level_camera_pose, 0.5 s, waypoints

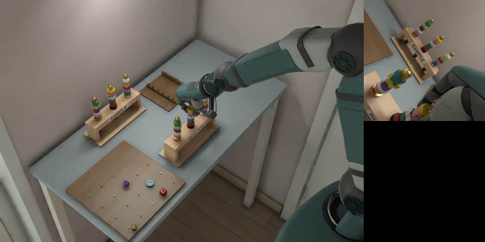R 41 950 899, 9 98 16, -87 0 49, 4, tips 15 33 124, 16 60 125, 7 44 68. Base. Camera 1090, 1 74 67, 100 -2 0
R510737475509598516413500549004t500500500i500500500m500500500 B500500500

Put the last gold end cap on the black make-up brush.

R510737475510597522410500543000t500507498i501495499
